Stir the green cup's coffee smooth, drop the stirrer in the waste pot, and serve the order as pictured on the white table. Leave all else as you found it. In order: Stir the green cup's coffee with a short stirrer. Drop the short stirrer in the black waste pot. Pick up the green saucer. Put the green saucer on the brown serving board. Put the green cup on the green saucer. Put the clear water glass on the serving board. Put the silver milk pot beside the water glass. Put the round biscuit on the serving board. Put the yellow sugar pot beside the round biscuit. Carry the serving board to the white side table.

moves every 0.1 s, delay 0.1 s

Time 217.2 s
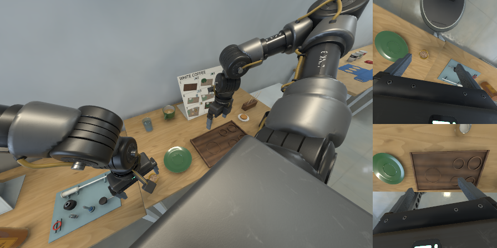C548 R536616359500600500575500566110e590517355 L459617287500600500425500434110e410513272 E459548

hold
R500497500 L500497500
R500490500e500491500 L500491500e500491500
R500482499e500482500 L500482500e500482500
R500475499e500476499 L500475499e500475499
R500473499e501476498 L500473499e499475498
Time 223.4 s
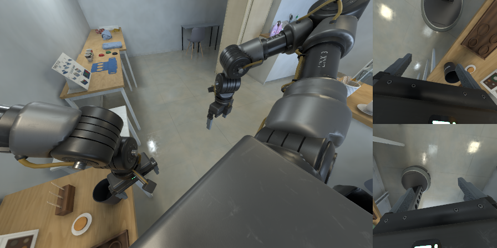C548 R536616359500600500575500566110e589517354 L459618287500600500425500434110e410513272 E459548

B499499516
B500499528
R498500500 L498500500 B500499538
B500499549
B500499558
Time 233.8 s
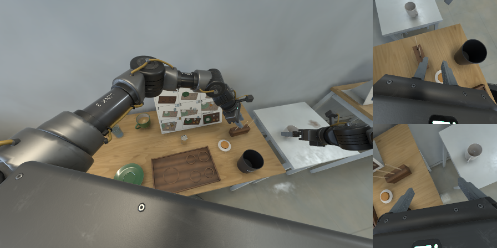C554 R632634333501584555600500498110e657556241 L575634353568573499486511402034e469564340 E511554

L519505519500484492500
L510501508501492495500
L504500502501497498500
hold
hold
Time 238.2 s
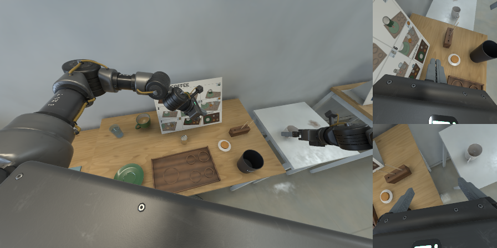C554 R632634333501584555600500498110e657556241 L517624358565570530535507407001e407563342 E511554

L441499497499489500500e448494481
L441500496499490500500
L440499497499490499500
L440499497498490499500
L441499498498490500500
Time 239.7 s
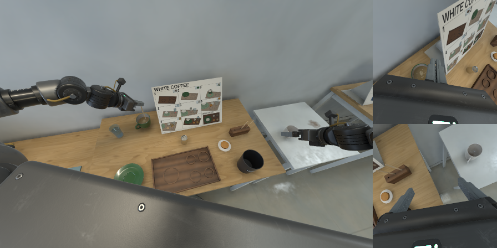C554 R632634333501584555600500498110e657556241 L434624377545571555577500437001e355558302 E511554

L490500508
L497500503
L500500500
hold
hold
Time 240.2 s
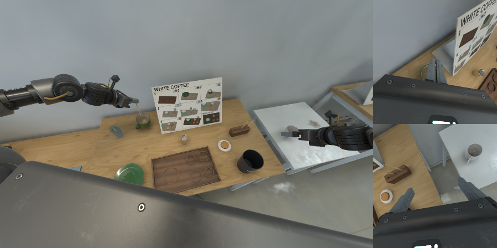C554 R632634333501584555600500498110e657556241 L430624380543571556579500439001e354558301 E511554

R492501497499497499460 L500510500
R483503495498492498460 L501520500
R469505490497486495460 L501529500
R456507486497481493460 L501531501
R448509483496477492460 L500530500e505509506
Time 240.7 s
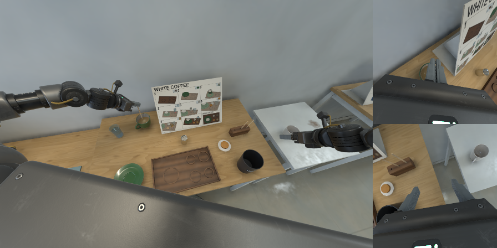C554 R621636329497586552599494515066e656557244 L430634380543571556579500439001e356562303 E511554

R445509482497475492460 L500527499
R445509482498475491461e494501528 L497521496
R445510482499475491500e490503533 L495516491
R446508483500475491500 L501508489
R445508482501474491500 L511502491
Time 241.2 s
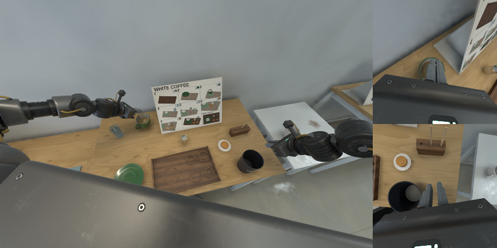C554 R591641319489588546578479559013e652559258 L430644377543571556579500439001e357565303 E511554

R445509482502474491500 L516501500
R446510483503474491500 L515500511
R446509484504475491500 L506500520
R445509483505474491500 L496500521
R444508483506474492500e456516554 L485500514
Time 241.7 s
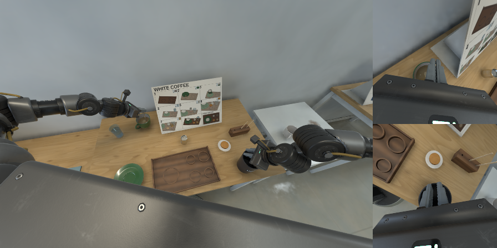C554 R565645311483587545544465583013e638567282 L434644383543571556579500439001e360566308 E511554

R443508482507474493500e449516554 L479499505
R443507482508473494500e442517549 L479499494
R444507482508473494500e438520545 L485499486
R444508483509473495500e438523537 L495500481
R444508483509473496500 L505500480
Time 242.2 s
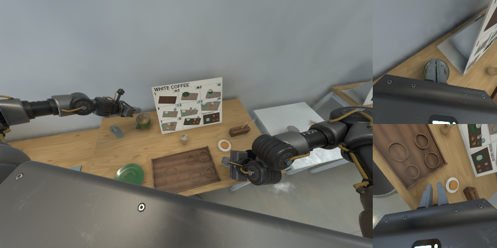C554 R534650302469583547494449586013e610577306 L427644379543571556579500439001e356565303 E511554

R444509482509473498500e463540503 L514501485
R444507482510473499500e489564476 L520499493
R449507483509475500500e509587446 L520499503
R456505485509478501500e512593424 L516499509
R460505485508480501500e506587414 L509500513
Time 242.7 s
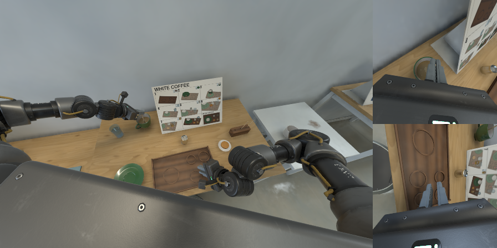C554 R510653294452577542461439569013e602608292 L434644378543571556579500439001e358566305 E511554

R460503486508480502500e496572416 L502500514
R460502487508480503500e488554428 L495499515
R456503486509479504500e482541441 L489500513
R450505484509476505500e475531456 L483500509
R447506485509475505500 L480500500
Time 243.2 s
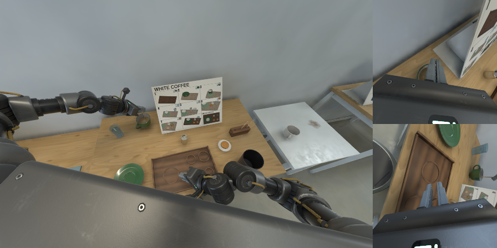C554 R485656285434569528441428538013e594634262 L430644385543571556579500439001e360566307 E511554

R445508489508476506500 L482500490
R444510496506480506500 L489500483
R444512503505484505500 L500500479
R446513507504487504500 L510500483
R448513508503488504500 L518500489
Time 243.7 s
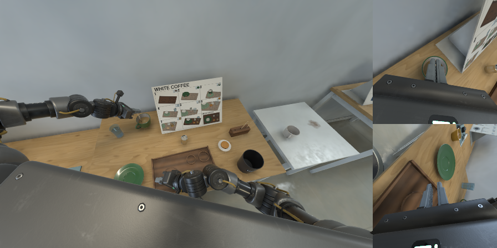C554 R459661285423562513439422513013e574638263 L428644377543571556579500439001e356565302 E511554

R457511508502490503500 L520500500
R469508506502493502500 L519500510e511500517
R484505504501496501500 L511500517e511500516
R494502502 L502499520
L491500517
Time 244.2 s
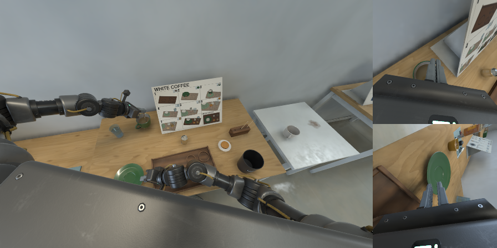C554 R445665286420559506441420505013e562637268 L434644383543571556579500439001e360566308 E511554

L483499511
L479499500
L481500490
L489500483
L500500479
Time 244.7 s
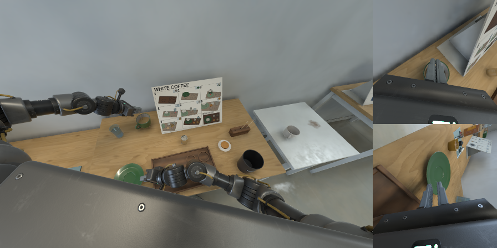C554 R445665287420560506441420505013e562637268 L427644381543571556579500439001e357565303 E511554

L510499482
L519500489
L521500500
L519500510
L510500517
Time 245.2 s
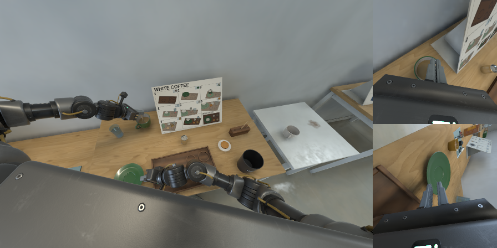C554 R445665287420559506441420505013e562637268 L434644378543571556579500439001e358566305 E511554

L501500520
L490500517
L483499511
L479499500
L482499490
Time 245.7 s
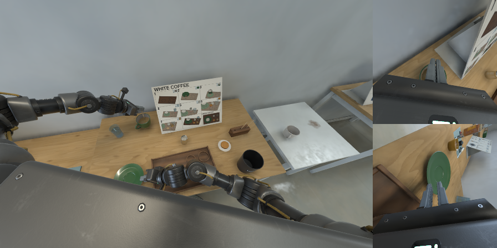C554 R445665287420559506441420505013e562637268 L429644384543571556579500439001e359566306 E511554

L491500485
L506500486e497496497
L512500492
hold
hold
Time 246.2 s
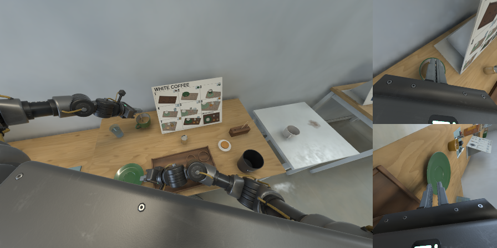C554 R445664287420559506441420505013e562637268 L430643379543571556579500439001e357564304 E511554

L500500499
hold
L500499499
L501494500
L501486501
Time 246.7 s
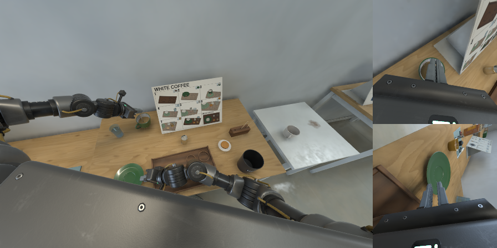C554 R445664287420559506441420505013e562637268 L430643379543571556579500439001e357564304 E511554

L500473500
L501463500
L505459497500501500500
L511462495500502500500
L525471489500505500500
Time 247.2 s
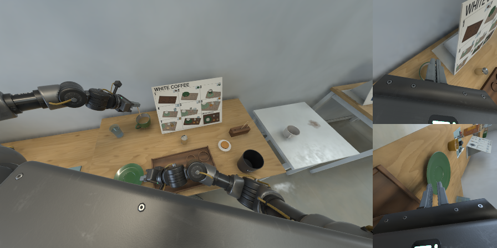C554 R445664287420559506441420505013e562637268 L432626378544571556579500438001e355558302 E511554

L538482483500508500500
L549491478500510500500
L552494476500510500500e517500524
L555495474499511500500e520499528
L554495474499511500500e525498530
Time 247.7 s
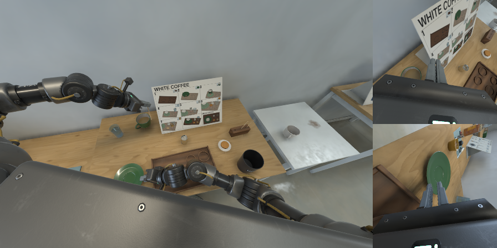C554 R445665287420559506441420505013e562637268 L457620366553571547566500425001e361558311 E511554

L555496474500512500500
L554496475500511500500
L554495475500511500500
L555496474500511500500
L554497475500511500500e542499532
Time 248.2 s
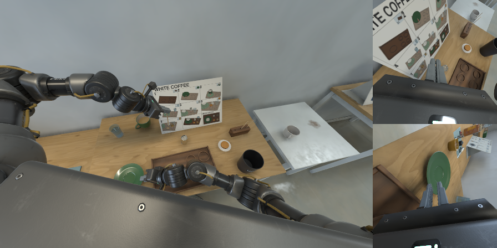C554 R445665287420559506441420505013e562637268 L485618353561571536550500414001e378558328 E511554

L555496474500511500500e546496532
L554496475500511500500e550496528
L554497474500511500500e551498526
L554497474500511500500e553500523
R500500500 L553497474500511500500e554499519
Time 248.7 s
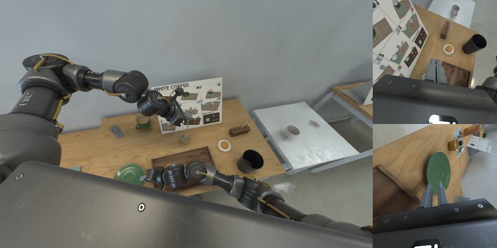C554 R445665287420559506441420505013e562637268 L510617342566571525535500406001e404557342 E511554

L553497475500511500500e555498515
L553497475500511500500e555497512
L553497475500511499500e553498508
L553497474500511499500e553499505
L553498474500511500500e554501502
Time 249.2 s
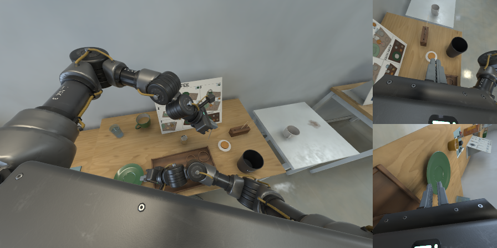C554 R445665287420559506441420505013e562637268 L536616329570571511516500401001e432556347 E511554

L553499475500510500500
L553500475500510500500
L553501475500510500500
L553501475500511500500
L552501475500511499500
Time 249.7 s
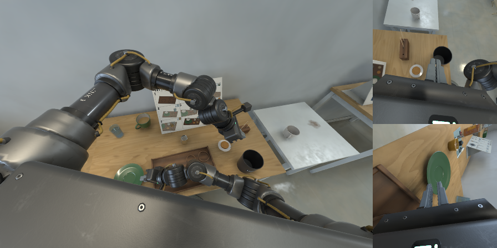C554 R445665287420559506441420505013e562637268 L566616315570571497495500400001e459558344 E511554

L550501475500510499500
L546501477500509500500
L536501483500507500500
L524500489500505500500
L510500495
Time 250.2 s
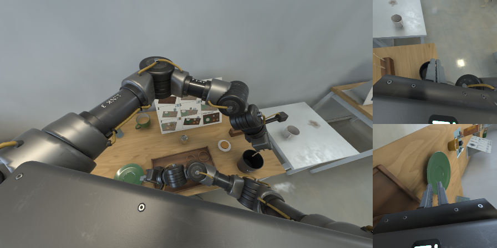C554 R445665287420559506441420505013e561637268 L584617307569571488483500401001e478559337 E511554

L502499499
hold
hold
hold
L501508500
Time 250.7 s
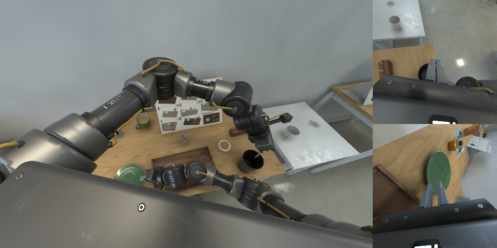C554 R445665287420559506441420505013e562637268 L585616306569571488483500402001e479559336 E511554

L500517500
L500531501
L500540501
L501546501
L501545501
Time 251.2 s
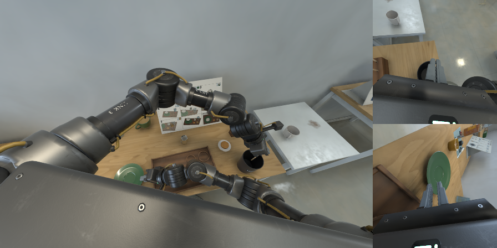C554 R445665287420559506441420505013e562637268 L585632307569571488483500402001e479570335 E511554

L500536500
L499525500
L499512500
L500504500500500499539
hold
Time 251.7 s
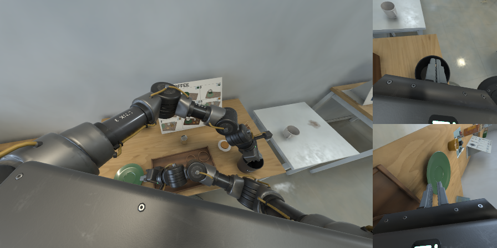C554 R445665287420559506441420505013e562637268 L585644307570571488482500402013e479578333 E511554

L500500500500500500500
L500499500
hold
hold
hold
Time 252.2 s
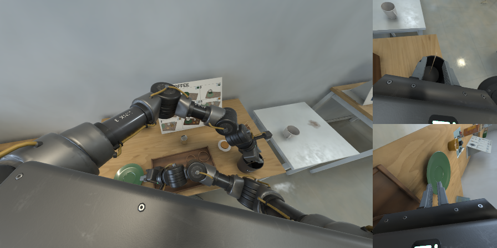C554 R445665287420559506441420505013e562637268 L585643307570571488483500402040e479578333 E511554

hold
hold
hold
hold
R500505500 L500495500
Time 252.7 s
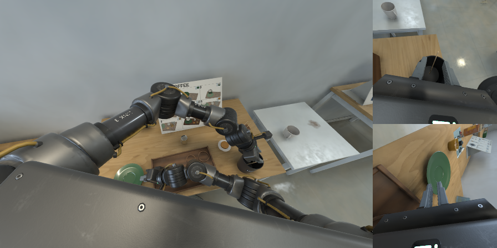C554 R445665287420559506441420505013e562637268 L585643307570571488483500402040e479578333 E511554

R499511501 L500488500
R498518502 L500478500
R496520503 L500471500e501477506
R493516502 L499474500
R490510501 L500482500
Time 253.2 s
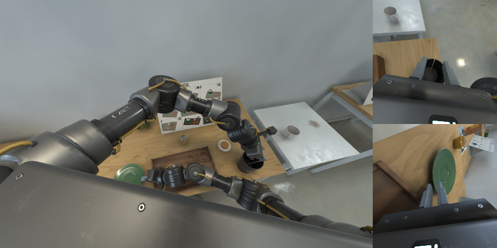C554 R443672288420559506441420505013e560638266 L585633307570571488483500402040e479569335 E511554

R489505501 L500491499
R489504501
R491502501
R493501500
hold
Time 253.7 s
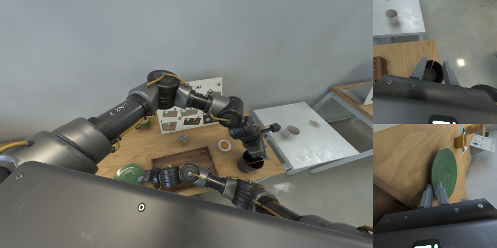C554 R438674288420559506441420505013e556637266 L585631307570571488483500402040e479568335 E511554

hold
hold
R500500500500500499488
hold
hold
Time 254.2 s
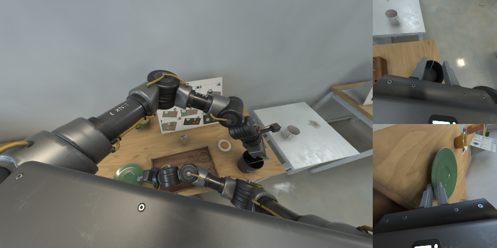C554 R438674288420560506440420505011e555637267 L585631307570571488483500402040e479568335 E511554

hold
hold
hold
R500500500500500501500
R500497500500500502500
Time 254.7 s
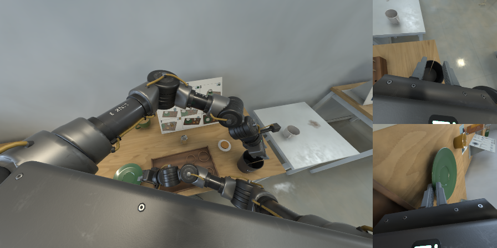C554 R438674288419558506442419505008e556637266 L585631307570571488483500402040e479568335 E511554

R500492500500500505500
R500486500501500509500
R500482500501500513500
R500478500501500516500
R506476500501501516500
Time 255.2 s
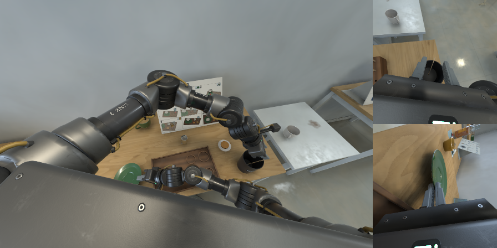C554 R438666288409541507459409504005e560639263 L585631307570571488483500402040e479568335 E511554

R516476499502504515500
R529481498502508510500
R541487497501511506500
R550492497500512503500
R554497497500513501500
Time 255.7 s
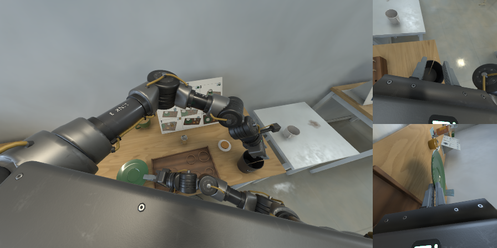C554 R454659288407530520471405507005e578642249 L585631307570571488483500402040e479568335 E511554

R555499498500514501500
R554500497500514501500
R553502498500514501500
R551504498500513500500
R544505498501511500500
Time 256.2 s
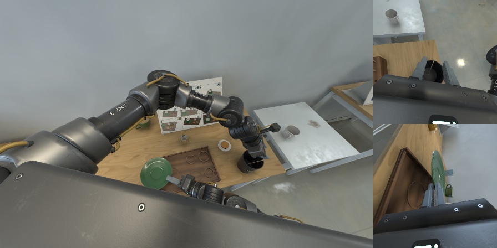C554 R481659287414530542474405514005e598640229 L585631307570571488483500402040e479568335 E511554

R531504498501508500500
R517502499500505501500
R506501500
hold
hold
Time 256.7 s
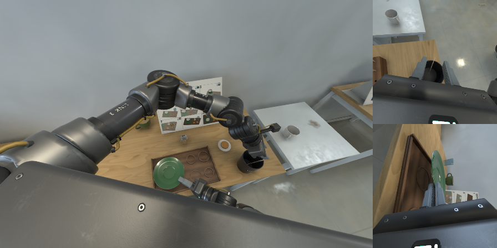C554 R490660286418530548475404516005e603637222 L585631307570571488483500402040e479568335 E511554

hold
L500500500
hold
R500500500
R503504498
